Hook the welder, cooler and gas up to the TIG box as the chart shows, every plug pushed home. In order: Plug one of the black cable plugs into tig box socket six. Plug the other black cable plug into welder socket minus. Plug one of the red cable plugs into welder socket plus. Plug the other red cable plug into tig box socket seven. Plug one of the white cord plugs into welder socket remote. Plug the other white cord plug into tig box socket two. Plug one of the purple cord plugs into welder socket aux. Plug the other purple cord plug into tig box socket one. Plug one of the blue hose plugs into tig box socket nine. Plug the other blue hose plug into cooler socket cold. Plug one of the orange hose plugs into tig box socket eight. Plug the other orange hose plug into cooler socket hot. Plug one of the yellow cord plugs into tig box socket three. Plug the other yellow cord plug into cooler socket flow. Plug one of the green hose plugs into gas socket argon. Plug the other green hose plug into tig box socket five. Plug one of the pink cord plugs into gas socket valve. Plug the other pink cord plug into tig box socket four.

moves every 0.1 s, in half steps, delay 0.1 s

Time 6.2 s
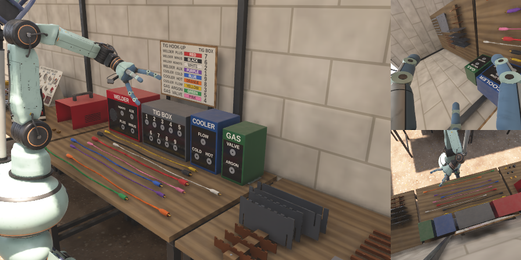C519 R451582617579544458517551585142t500418647i571541647m429541647e344529584

R542494500498474457500
R530508514501468464500
R517522524503462475500
R505540531505458486500
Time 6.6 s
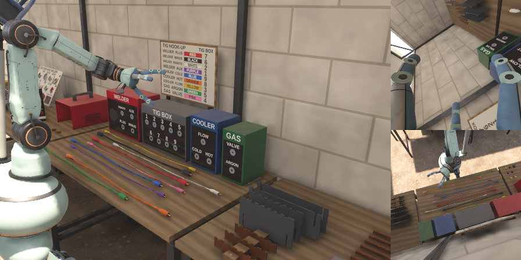C519 R460581618595517475515546588142t500418647i571541647m429541647e342529584

R491560533505458496500
R491584516517464514500
R508610474538488539500
R522622437553514557500
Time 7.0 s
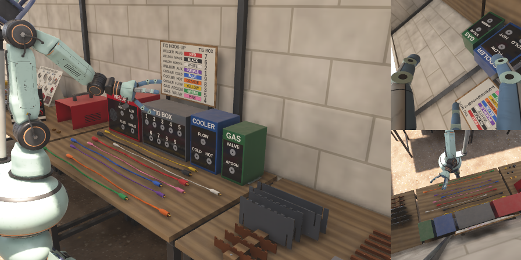C519 R460597623598521504488536593142t500418647i571541647m429541647e341529584

R521624425560528564500
R507612424561536563500
R492600428561540560500
R480586435558542556500
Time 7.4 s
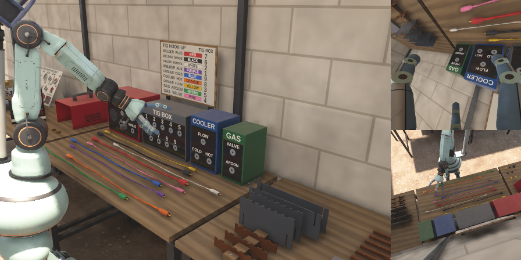C519 R463624607579561504504487599142t500418647i571541647m429541647e347530589

R474574440558546553500
R466562447555546551500
R465550453553544550500
R468538465551542546500
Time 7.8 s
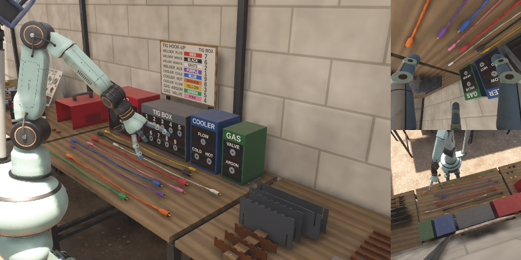C519 R456640595553584515547457577142t500418647i571541647m429541647e356531590

R477530481550540543500
R487526491549534537500
R496516495547530531500
R501508496546528528500
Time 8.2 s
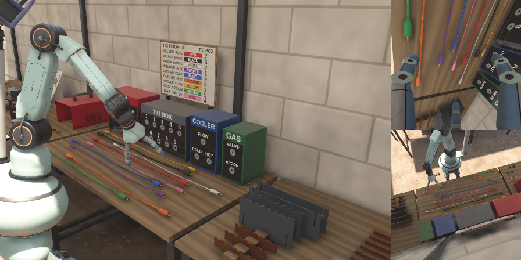C519 R451647591534587537578452540142t500418647i571541647m429541647e367533586

R502502494542524524500
R506498492537522521500
R507494493531518515500
R506492492526514511500
